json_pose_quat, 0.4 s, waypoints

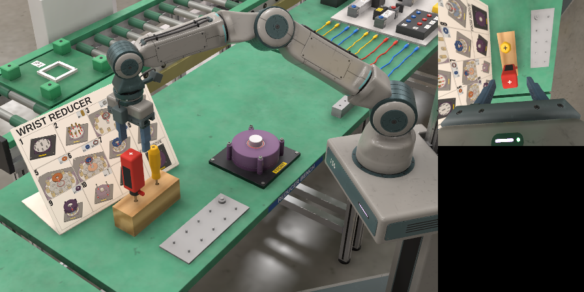R 712 -69 260, -1 0 -100, -62 79 1, 68. Base. Camera 811 1182 1152, -20 -78 -59, -97 25 0
{"arm": {"position": [0.712, -0.069, 0.260], "rotation": [0.003, 0.327, -0.945, -0.003], "gripper": 0.068}, "base": [0.000, 0.000, 0.000]}

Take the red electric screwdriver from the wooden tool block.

{"arm": {"position": [0.721, -0.063, 0.260], "rotation": [0.000, 0.344, -0.939, -0.001]}, "base": [0.000, 0.000, -0.001]}
